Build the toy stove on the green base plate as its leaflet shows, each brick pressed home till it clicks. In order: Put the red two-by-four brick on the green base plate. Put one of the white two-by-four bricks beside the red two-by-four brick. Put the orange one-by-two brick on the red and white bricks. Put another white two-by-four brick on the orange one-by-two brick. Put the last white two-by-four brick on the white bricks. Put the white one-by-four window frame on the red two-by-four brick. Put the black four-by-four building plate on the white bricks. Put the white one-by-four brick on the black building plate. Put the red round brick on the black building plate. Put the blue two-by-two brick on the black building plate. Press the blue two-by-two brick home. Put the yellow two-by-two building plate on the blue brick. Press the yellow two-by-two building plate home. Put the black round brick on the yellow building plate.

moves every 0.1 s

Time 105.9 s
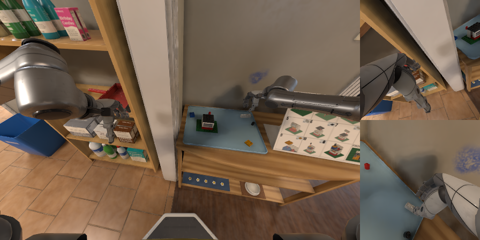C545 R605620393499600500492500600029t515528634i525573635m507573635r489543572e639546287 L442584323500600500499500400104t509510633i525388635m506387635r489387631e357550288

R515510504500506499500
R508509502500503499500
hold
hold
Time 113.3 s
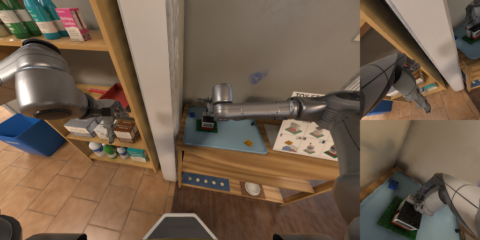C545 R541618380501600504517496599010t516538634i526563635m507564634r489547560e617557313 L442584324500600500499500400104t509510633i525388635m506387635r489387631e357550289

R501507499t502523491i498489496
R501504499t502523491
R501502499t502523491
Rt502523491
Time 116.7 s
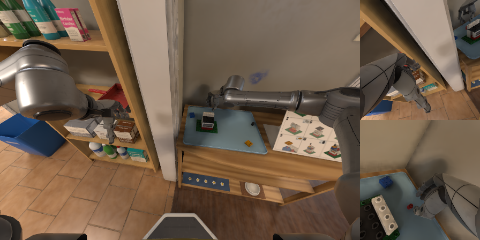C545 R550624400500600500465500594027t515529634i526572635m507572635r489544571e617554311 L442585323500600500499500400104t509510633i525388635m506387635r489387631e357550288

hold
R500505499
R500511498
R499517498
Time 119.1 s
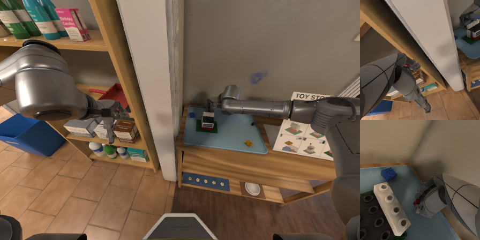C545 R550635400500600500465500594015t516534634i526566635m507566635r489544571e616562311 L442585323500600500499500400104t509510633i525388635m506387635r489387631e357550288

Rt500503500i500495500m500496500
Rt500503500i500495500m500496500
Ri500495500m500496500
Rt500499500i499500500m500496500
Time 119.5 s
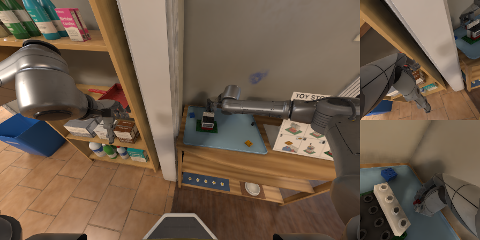C545 R550635400500600500465500594010t516535634i526562636m507561635r489544571e616562311 L442585323500600500499500400104t509510633i525388635m506387635r489387631e357550288

Rm500496500
Rt500499500m500495500
Rt500504499i500497499m500500499
Rt501510498i500494499m500499499r500500498
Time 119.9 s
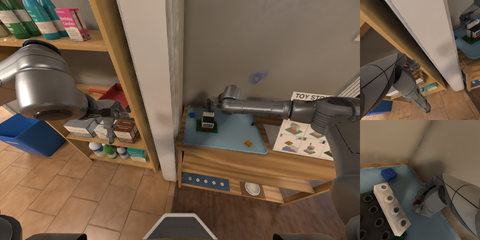C545 R550635400500600500465500594010t516534634i525562635m507558635r489544571e616562311 L442585323500600500499500400104t509510633i525388635m506387635r489387631e357550288

Rt501509498r500500497
Rt501509498m500497499r500500497
R500499499t501509497i498494497m500496498r500500497
R500498499t501510497i498493497r500500497
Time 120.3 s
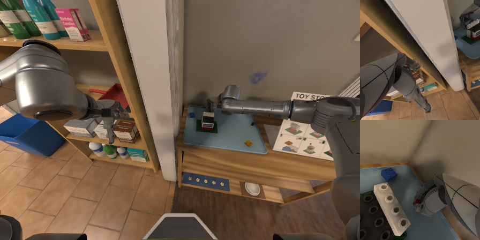C545 R550635400500600500465500594007t516536634i526561636m507558635r489544567e616562311 L442585323500600500499500400104t509510633i525388635m506387635r489387631e357550288

R500495499t501511497i498492497m499496498r500500497
R500491499t501511497r500500497
R500484497500498500500t501511497r500501497
R500476493500495500500
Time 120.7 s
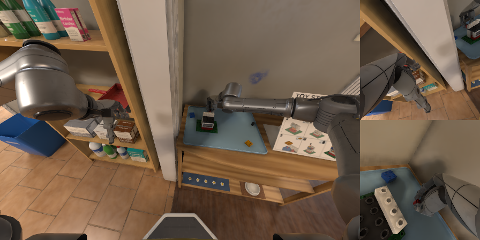C545 R550632399500600500465500594006t516537634i526562636m506557634r489544564e617560311 L442585323500600500499500400104t509510633i525388635m506387635r489387631e357550288

R499469487500489501500t501510497r500501497
R498466481500482500500t501511497i499491497e511468492
R498467477500477500500t501513497i498490497r500501498e509466492
R497468475500473500500t501514495i498489496m500496498r500502499e508468492
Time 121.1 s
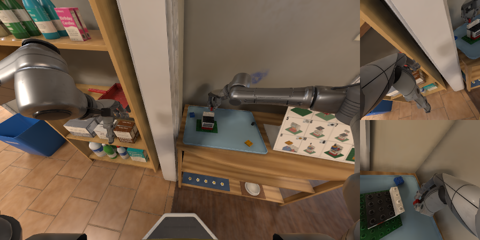C545 R549619393500600501445499583006t516537634i526561636m506557634r489545561e622548308 L442584323500600500499500400104t509510633i525388635m506387635r489387631e357550288

R497471474499471500500t501515495e506471492
R497474473499471500500t501514495
R497478473499471500500t501514496i497488496
R497481473499470500500t501514496m500497499
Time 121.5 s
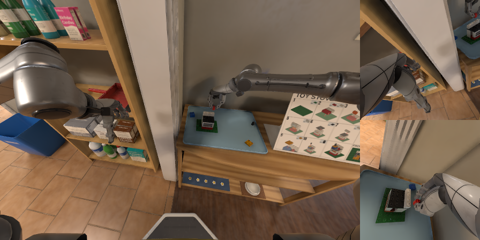C545 R547607381500600502414500550005t516538634i526561636m506556634r489547560e625539304 L442584323500600500499500400104t509510633i525388635m506387635r489387631e357550288

R497489472498470500500t501514496
R497498473498472500500t501514495
R497509478499477500500t501514495i497488495
R498520485499486501500t501514495
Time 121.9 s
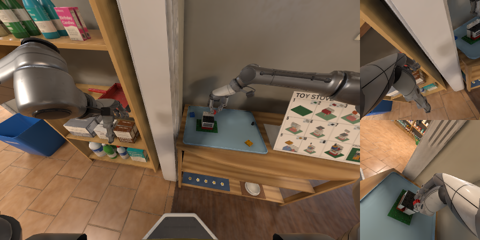C545 R546608372500600501401500517005t516537634i526561636m506556634r489547560e626541303 L442584323500600500499500400104t509510633i525388635m506387635r489387631e357550288

R499522491499494500500t501514495e496512506
R500517496499498500500t500510497i498490496m501500500e496506505
R499509498t500511497e496504505
Rt500510497
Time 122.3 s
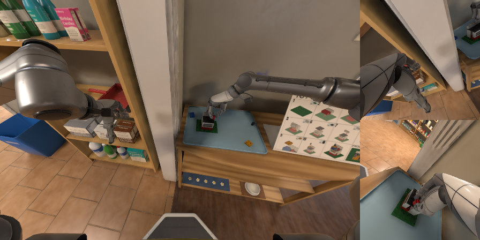C545 R546615370500600500401500514006t516537634i527561636m507557634r489547560e625544304 L442584323500600500499500400104t509510633i525388635m506387635r489387631e357550288

Rt500510497
R501499499t500510497
Rt501510497
Rt501510497
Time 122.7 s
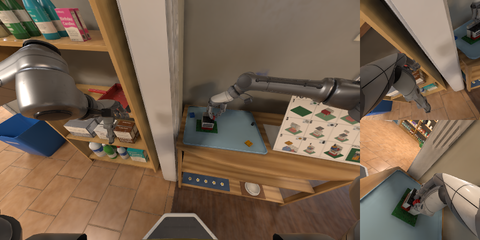C545 R546616370500600500401500514006t516537634i527561636m507557634r489547560e625545304 L442585323500600500499500400104t509510633i525388635m506387635r489387631e357550288

R500501500501500501500
R500501501501500502500
R500501501
R500501499
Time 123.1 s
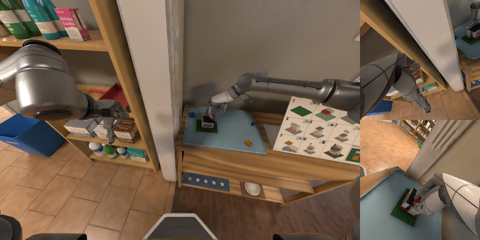C545 R546616371498600501401498514006t516537634i527561636m507557634r489547560e626546304 L442585323500600500499500400104t509510633i525388635m506387635r489387631e357550288

R500502498
R500502499
R500503499
R500504499t501511497i497490496
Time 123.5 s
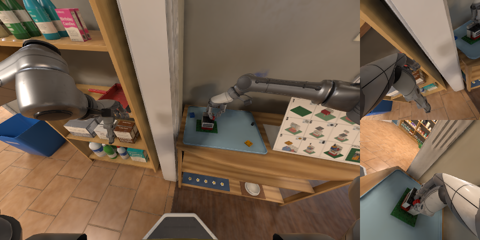C545 R546617371498600501401498514006t516537634i527560635m507557634r489547560e626546304 L442585323500600500499500400104t509510633i525388635m506387635r489387631e357550288

R500506499t502513496i497489496
R500507499t502515495m499499500
R500508499t502516495i497489496
R500508499t502516495
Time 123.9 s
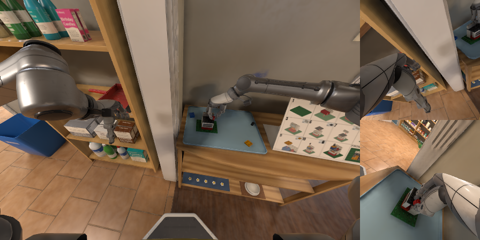C545 R546617372498600501401498514005t516536634i527560635m506556634r489547560e625547305 L442585324500600500499500400104t509510633i525388635m506387635r489387631e357550288

R500508499t502516495
R500506499
R500504498
R500503499
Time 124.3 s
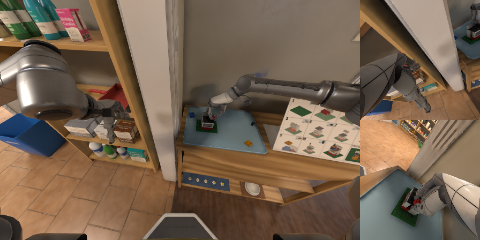C545 R546618371498600501401498514005t516536634i526560635m506556634r489547560e625547304 L442585324500600500499500400104t509510633i525388635m506387635r489387631e357550288

hold
hold
hold
R500501499t502516495i496488495
R501500499
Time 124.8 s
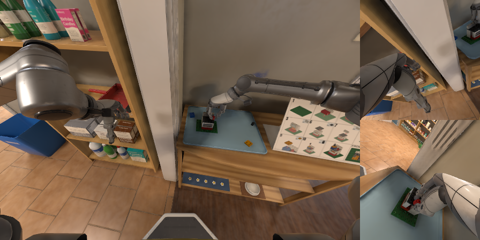C545 R546617371498600501401498514005t516536634i526560635m506556634r489547560e625547304 L442585324500600500499500400104t509510633i525388635m506387635r489387631e357550288

R500500499
hold
R500500500
R500501501
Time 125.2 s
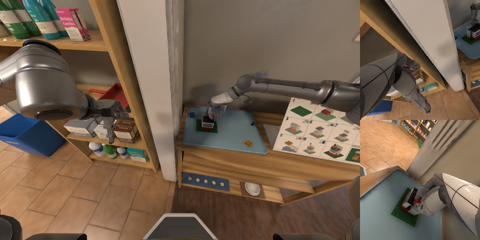C545 R546617371498600501401498514006t516537634i525561636m506556635r489547560e625547304 L442585323500600500499500400104t509510633i525388635m506387635r489387631e357550288

hold
R499501499t502514496i498489496m501500500
R498501498t502516495i498488496
R498501497t502516495
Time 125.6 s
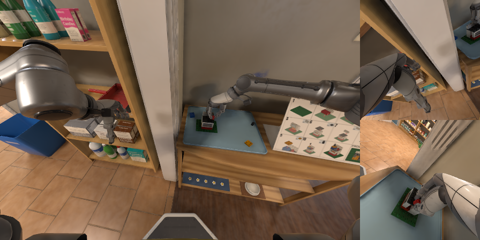C545 R546617372498600501401498514006t516537634i525561636m507557635r489547560e625547304 L442585323500600500499500400104t509510633i525388635m506387635r489387631e357550288

R499501497t502516495i498487495
R501501496t502515495
R502500497t501512496i497488495
R503500498t502514496i496487495
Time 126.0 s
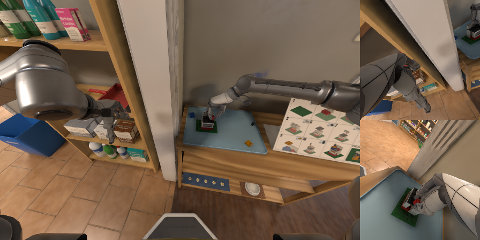C545 R546617371498600501401498514006t516537634i527561636m507557635r489547560e626547304 L442585323500600500499500400104t509510633i525388635m506387635r489387631e357550288

R503500500t502515495m500498499
R502500501t501510497i498490496m500499500
R500500502t501511497i498489496
Rt501511497
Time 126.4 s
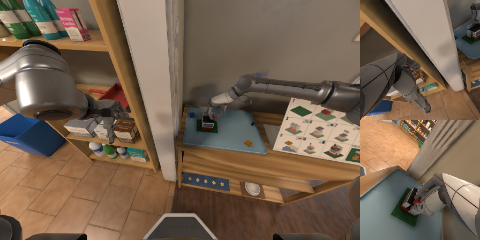C545 R546617371498600501401498514006t516537634i526561636m507557635r489547560e626547304 L442585323500600500499500400104t509510633i525388635m506387635r489387631e357550288

R499501500t501512496i497488495m500499499
R499501498t502514495i497487495m500498498
R499502498t502515495
Rt502515495
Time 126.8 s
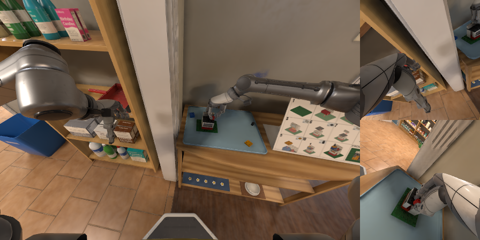C545 R546618371498600501401498514005t516537634i526561636m507557634r489547560e625547304 L442585323500600500499500400104t509510633i525388635m506387635r489387631e357550288

R500503499t502515496m500498500
R500504499
R499505498
R499506498
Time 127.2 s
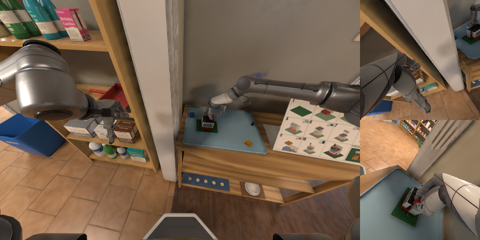C545 R546618372498600501401498514005t516537634i526561636m507557635r489547560e625547304 L442585323500600500499500400104t509510633i525388635m506387635r489387631e357550288

hold
hold
R500504498
R500502498
hold
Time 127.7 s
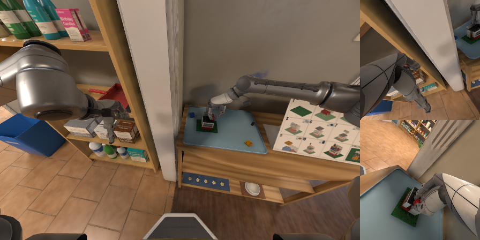C545 R546618372498600501401498514005t516537634i526560636m507556635r489547560e625548304 L442585323500600500499500400104t509510633i525388635m506387635r489387631e357550288

hold
R500500499t502512496i497490496m500499499
R501499499t501504499i499497499m500499500
Rt500499500i500501500m500501500
R500499499
R500498499t500499500m500501500
R500497499t500499500i500501500m500501500
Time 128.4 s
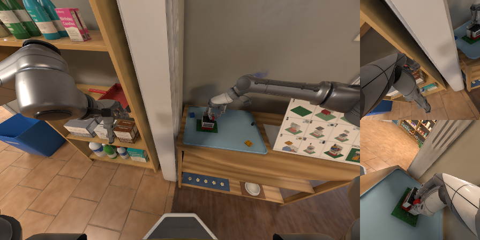C545 R546618371498600501401498514009t516535634i527562636m507558635r489547560e625547304 L442585323500600500499500400104t509510633i525388635m506387635r489387631e357550288

R500497499t500497500i500503500m500504500
Rt499494500i500507500m500510500r500498503
R500498499t499495500i499506499m500510500r500497507
Rt500498500r500497507
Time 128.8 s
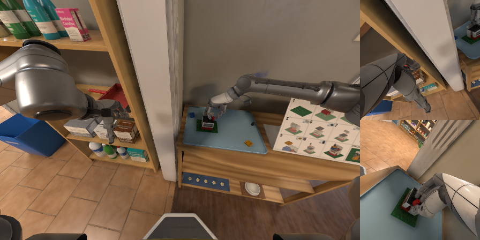C545 R546618371498600501401498514018t515531634i527567636m507565635r489546562e626547304 L442585323500600500499500400104t509510633i525388635m506387635r489387631e357550288

Rt501504500i499496500m500497500r500498508
Rt501507500i500496500
Ri500496500
Rt501505500i500495500m500495500
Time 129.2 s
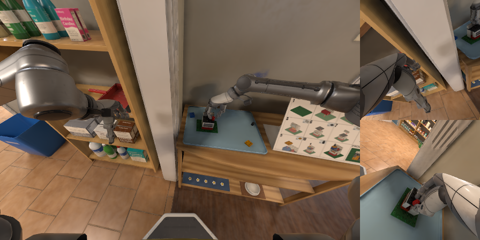C545 R546617371498600501401498514013t516535634i526565635m507564635r489543571e626547304 L442585323500600500499500400104t509510633i525388635m506387635r489387631e357550288

Rt500500499
Rt500499500i500497500m500495500
Ri500500499m500495500
Rm500495500
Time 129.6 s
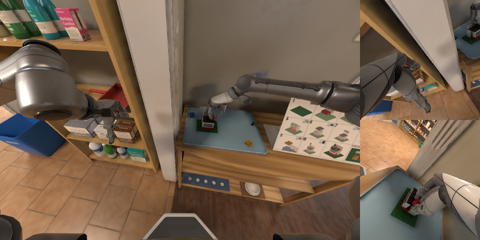C545 R546617371498600501401498514010t516534634i526563636m507558635r489543571e626547304 L442585323500600500499500400104t509510633i525388635m506387635r489387631e357550288

Rt500505499i499496499m499499499
Rt501510497i499494499m499498498r500501498
Rt501508498m500500498r500500497
Rt500507498r500500497
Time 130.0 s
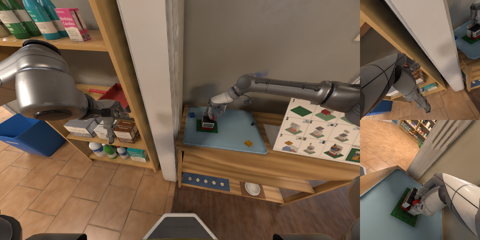C545 R546617371498600501401498514007t516536634i526562636m506556634r489544569e626547304 L442585323500600500499500400104t509510633i525388635m506387635r489387631e357550288

Rt500507498r500500497
R500500499t500508498i499494498m500498500r500500497
Rt501510497i498493498m499498499r500500497
R500501499t501510497r500500497
